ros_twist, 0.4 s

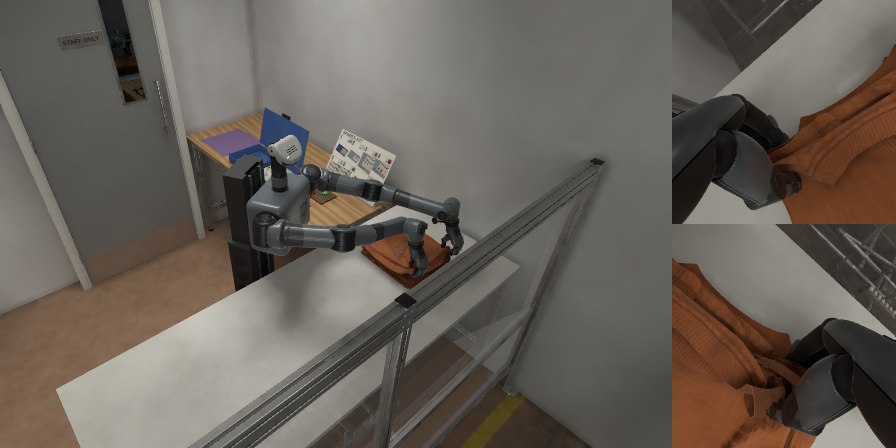R 622 108 884, -36 19 -91, 80 -44 -41, 15, tips 17 31 123, 25 62 124, 6 63 124, -14 62 121. L 736 276 887, -29 15 -95, -82 46 33, 13, tips 17 -32 124, 25 -62 123, 6 -61 124, -14 -60 121. Base. Camera 748 -1360 2195, -25 76 -60, 94 33 2

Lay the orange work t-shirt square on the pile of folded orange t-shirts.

right_twist: {linear: {x: 0.030, y: -0.016, z: -0.002}, angular: {x: -0.05, y: -0.10, z: 0.00}}
right_gripper: {position: 0.036}
right_thumb: {thumb_x: 0.000, thumb_y: -0.025, thumb_z: 0.002}
right_index: {index_x: 0.002, index_y: 0.017, index_z: 0.003}
right_middle: {middle_x: 0.000, middle_y: 0.017, middle_z: 0.003}
right_ring: {ring_x: -0.002, ring_y: 0.021, ring_z: 0.000}
left_twist: {linear: {x: 0.028, y: -0.016, z: -0.001}, angular: {x: -0.08, y: -0.14, z: 0.00}}
left_gripper: {position: 0.034}
left_thumb: {thumb_x: -0.001, thumb_y: 0.027, thumb_z: -0.001}
left_index: {index_x: 0.002, index_y: -0.017, index_z: 0.006}
left_middle: {middle_x: 0.000, middle_y: -0.019, middle_z: 0.003}
left_ring: {ring_x: -0.002, ring_y: -0.022, ring_z: 0.000}
cmd_vel: {linear: {x: 0.000, y: 0.000}, angular: {z: 0.000}}
